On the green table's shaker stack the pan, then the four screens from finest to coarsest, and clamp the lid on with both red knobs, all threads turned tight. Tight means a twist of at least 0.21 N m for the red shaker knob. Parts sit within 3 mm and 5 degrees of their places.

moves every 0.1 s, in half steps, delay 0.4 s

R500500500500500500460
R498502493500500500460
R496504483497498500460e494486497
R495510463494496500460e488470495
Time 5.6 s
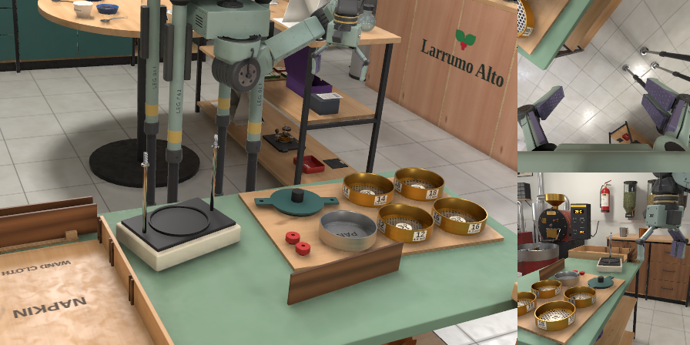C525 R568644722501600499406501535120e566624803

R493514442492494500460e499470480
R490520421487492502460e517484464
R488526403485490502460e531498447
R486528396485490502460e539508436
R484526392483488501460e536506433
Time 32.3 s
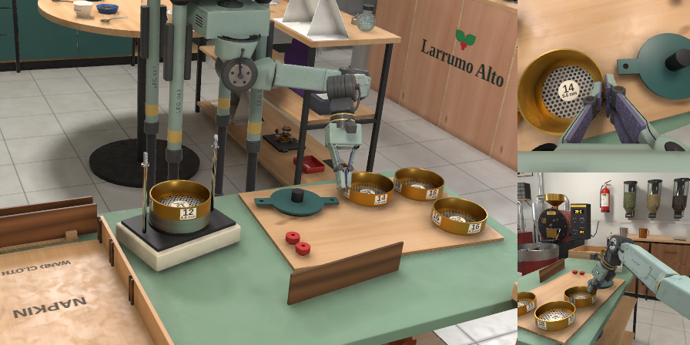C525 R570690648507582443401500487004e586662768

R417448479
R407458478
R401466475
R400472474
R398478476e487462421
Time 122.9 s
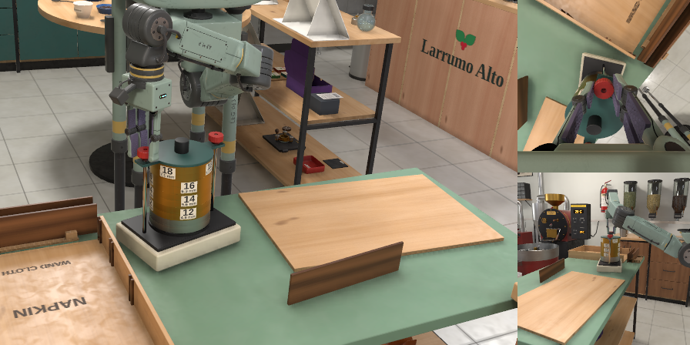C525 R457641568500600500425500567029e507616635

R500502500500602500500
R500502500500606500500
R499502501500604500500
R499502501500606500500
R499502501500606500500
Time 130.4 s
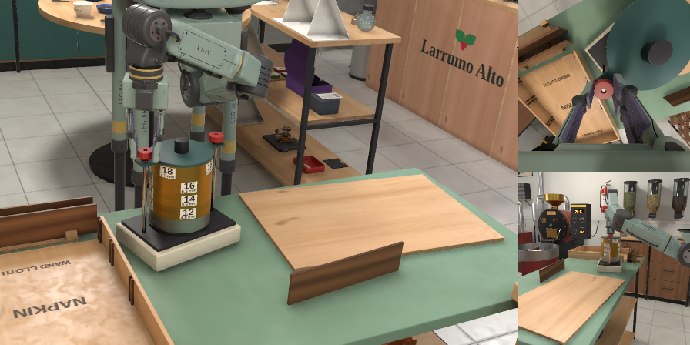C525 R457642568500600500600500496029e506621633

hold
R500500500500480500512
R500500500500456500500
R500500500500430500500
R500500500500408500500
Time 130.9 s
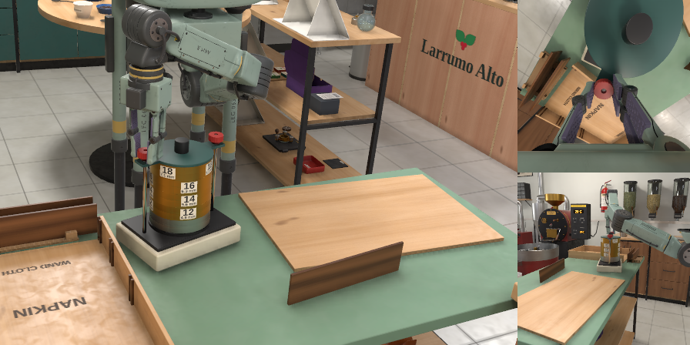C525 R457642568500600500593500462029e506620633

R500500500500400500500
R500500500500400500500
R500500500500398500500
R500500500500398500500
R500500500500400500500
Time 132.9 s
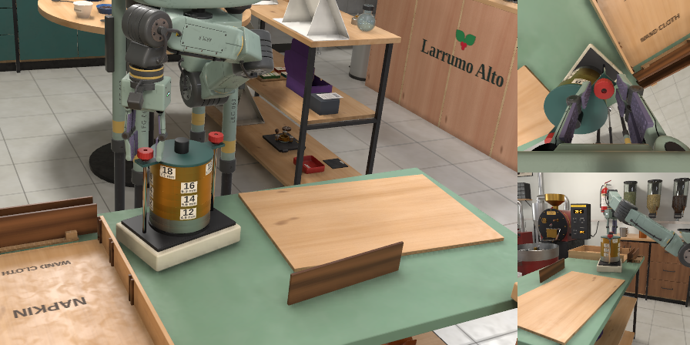C525 R457642568500600500400500503042e506609639

R500500500500400500500
R500502500500396500500e501504499
R500500500500400500500e503506497
R500500500500404500500
R500500500500422500500
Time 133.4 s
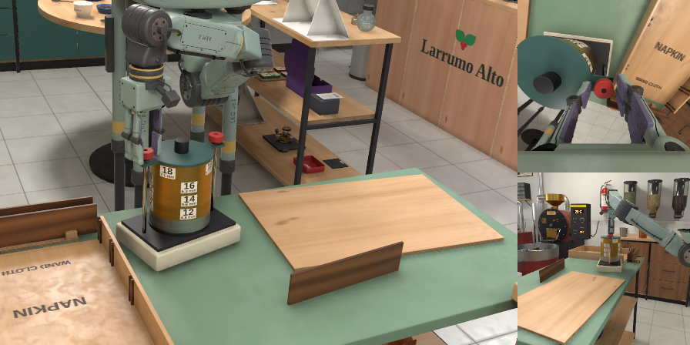C525 R457642568500600500440500420042e506608639

R500500500500448500460
R500498500500472500460
R500500500500496500460
R500500500500520500463
R500500500500540500500
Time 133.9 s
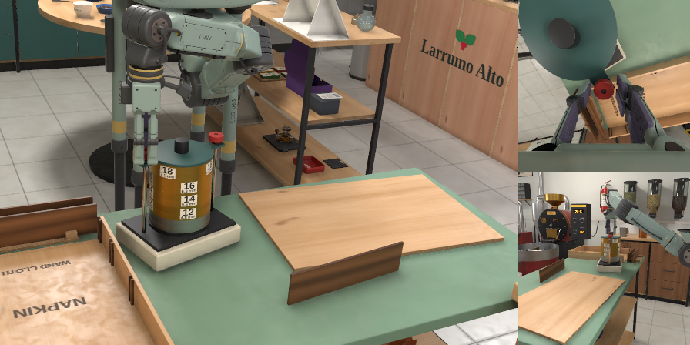C525 R457642568500600500516500401042e506608640

R500500500500568500500
R500500500500590500500
R500500500500600500500
R500500500500602500500
R500500500500604500500
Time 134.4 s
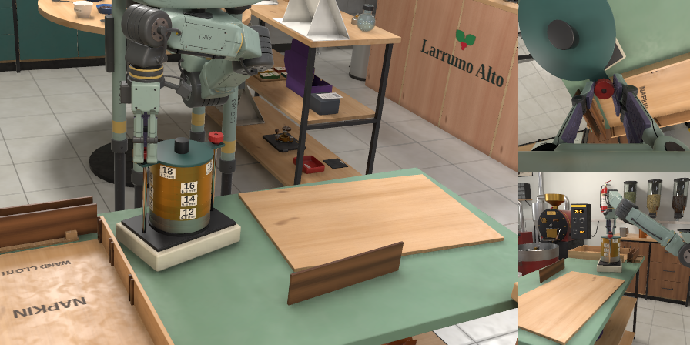C525 R457642568500600500506500400030e506608639

R500500500500600500500
R500500500500602500500
R500500500500600500500
R500500500500600500500
R500500500500602500500
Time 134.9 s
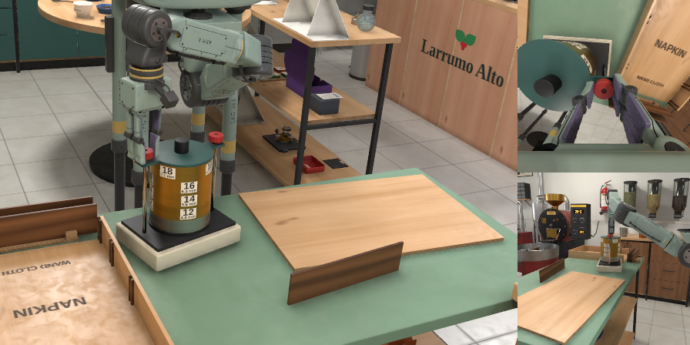C525 R457642568500600500422500437029e506611637

R500500500500602500500
R500500500500600500500
R500500500500602500500
R500500500500602500500
R500500500500602500500
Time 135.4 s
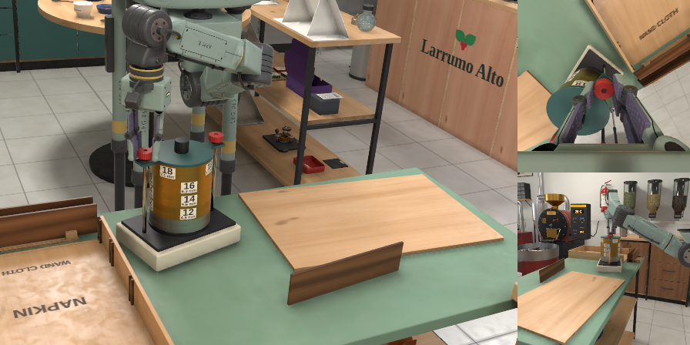C525 R457642568500600500404500528029e507615636

R500500500500602500500
R500500500500604500500
R500500500500602500500
R500500500500600500500e500496503
R500500500500598500500
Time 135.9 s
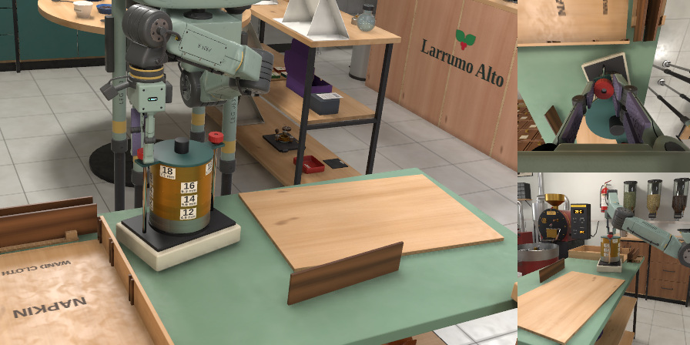C525 R457642568500600500469500595029e507618634

R500500500499600499500
R500500500499602499500
R500500500500602500500
R500500500500602500500e502492504
R500500500500600500500
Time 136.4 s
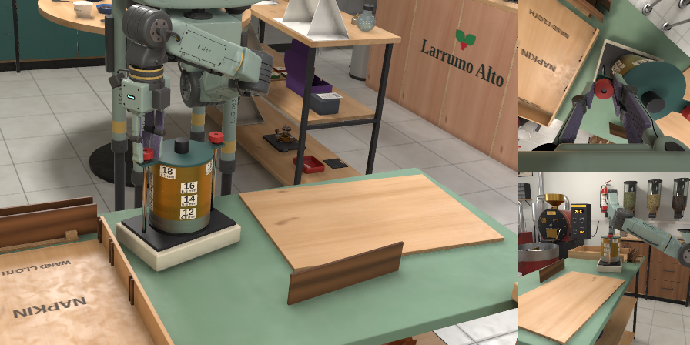C525 R457642568500600500560500580029e506619634

R500500500500598500500
R500500500500580500500
R500500500500556500500
R500500500500528500500
hold
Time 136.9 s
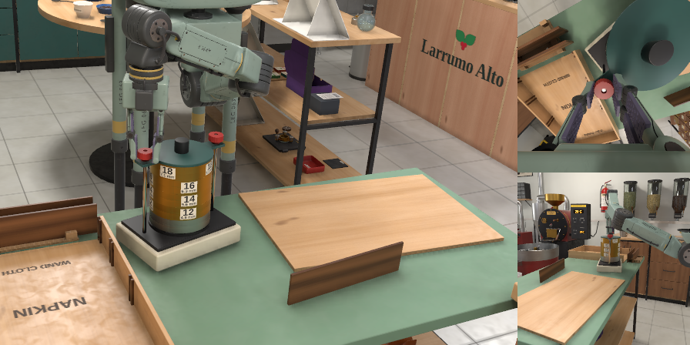C525 R457642568500600500600500497029e506619633

hold
R500500500500480500512
R500500500500458500500
R500500500500430500500
R501500499500410500500
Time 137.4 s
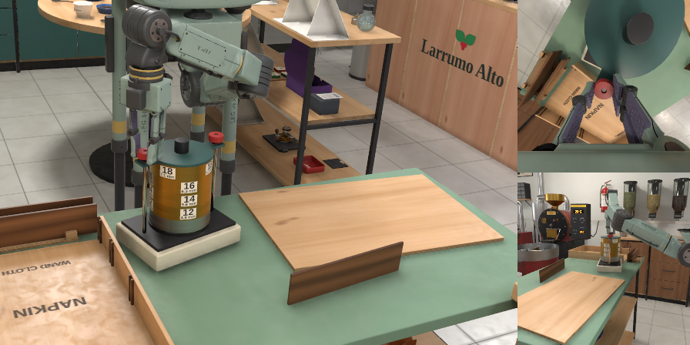C525 R457642568500600500593500462029e506620633

R501500499500400500500
R500500500500400500500
R500500500500400500500
R500500500500398500500
R500500500500398500500
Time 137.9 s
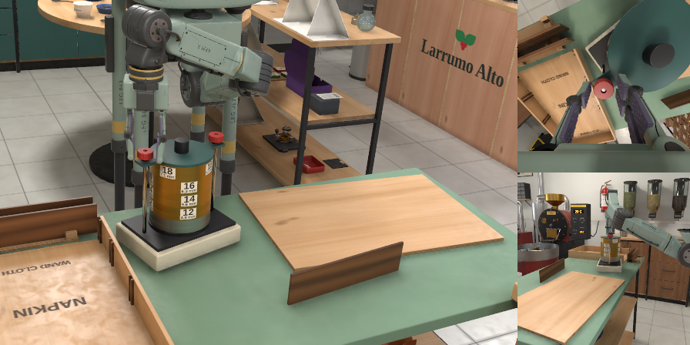C525 R457642568500600500598500520041e506619634

R500500500500396500500
R500500500499400501500
R501500501499398501500
R500500500500400500500
R500500500500398500500
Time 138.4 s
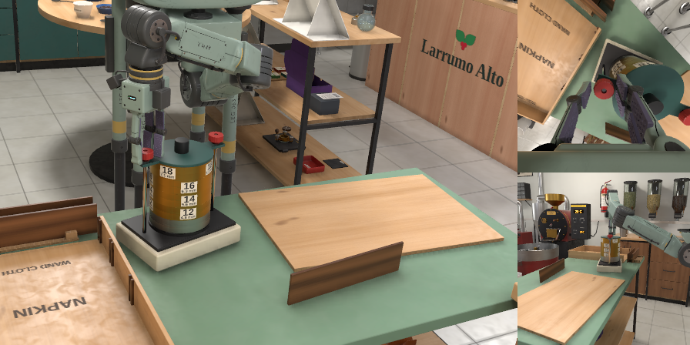C525 R457642568500600500539500592041e506616635

R499500501500400500500
R500500500500400500500
R500498500500400500500
R500500500500398500500
R500500500499400501500
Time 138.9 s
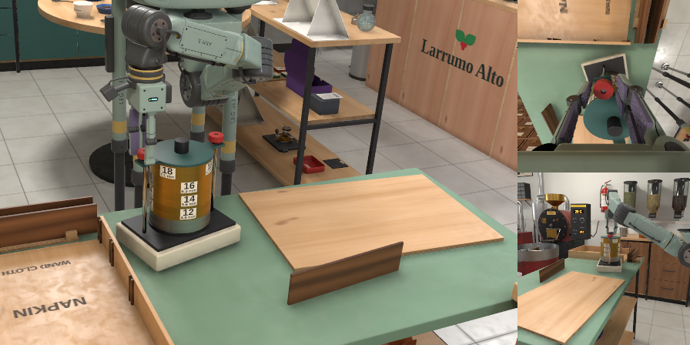C525 R457642568500600500446500584041e507612637

R500500500500400500500e500498503
R500500500500398500500
R500500500500398500500e501506496
R500498500500398500500
R501500499500398500500
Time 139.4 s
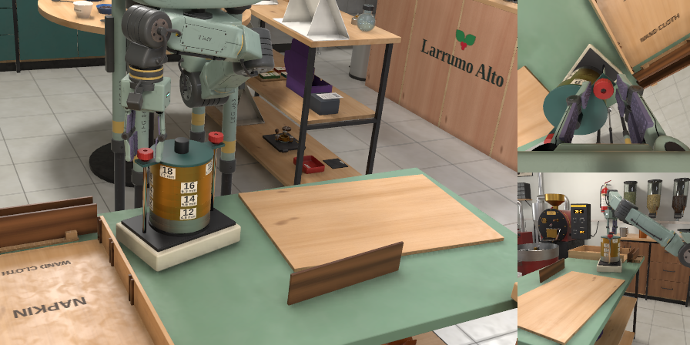C525 R457642568500600500400500504041e506608639

R500500500500398500500e501504499
R500500500500400500500
R500502500500398500500
R499500501500400500500e501504499
R500498500500422500500
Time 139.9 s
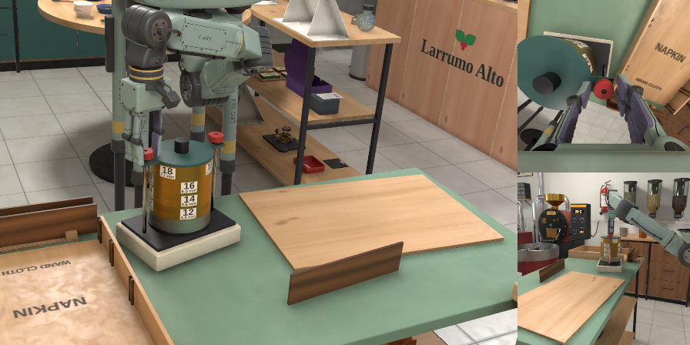C525 R457642568500600500440500420041e506608639

R501500499500446500460
R500500500500474500460
R500500500500498500460
R500500500500520500463
R500500500500540500500
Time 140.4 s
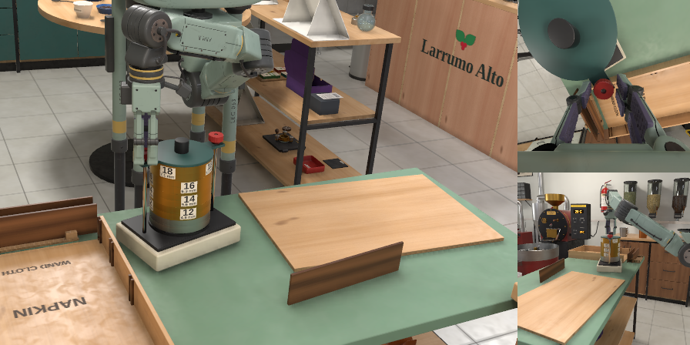C525 R457642568500600500520500402041e506609639

R500500500500566500500
R500500500500590500500
R500500500500602500500
R500500500500602500500
R500500500500600500500e502522489
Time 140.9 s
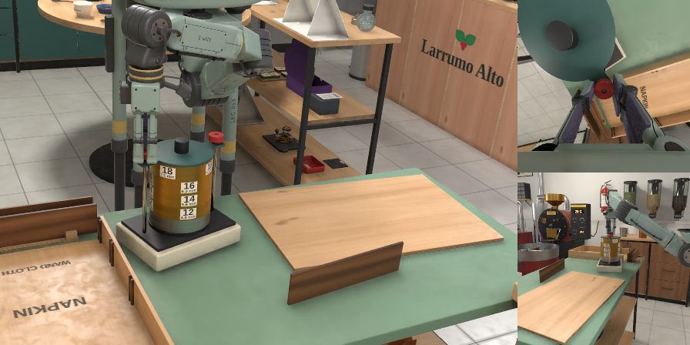C525 R457642568500600500512500401030e506609639

R500500500500604500500
R500500500500600500500
R500500500500600500500
R500500500500600500500
R500500500500600500500
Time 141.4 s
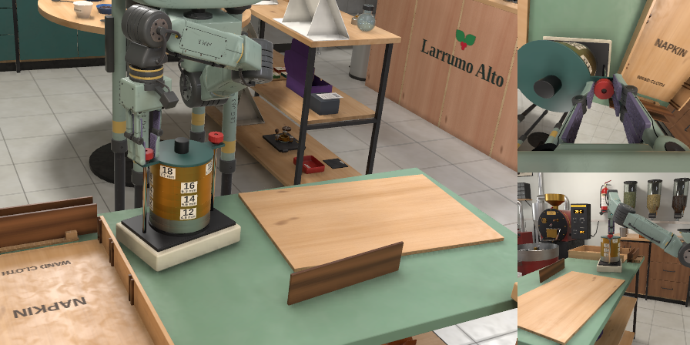C525 R457642568500600500421500438029e507613636

R500500500500600500500
R500500500500602500500
R500500500500600500500
R500500500500602500500
R500500500500602500500
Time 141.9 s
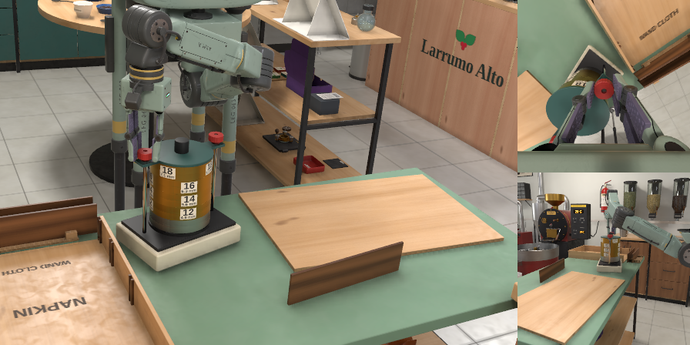C525 R457642568500600500404500529029e507617635

R500500500500600500500
R500500500500604500500e499496501
R500500500500602500500
R501500501499600499500
R501500501499600499500
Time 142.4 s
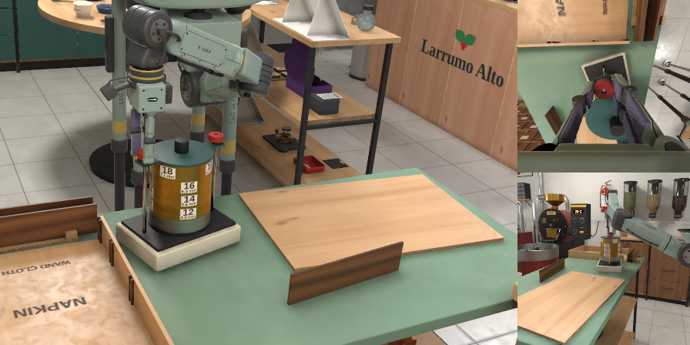C525 R457642568500600500469500595029e507619633

R501500501500602500500
R500500500500602500500e500492503
R500500500499600499500
R501500501499604499500
R501500499500602500500
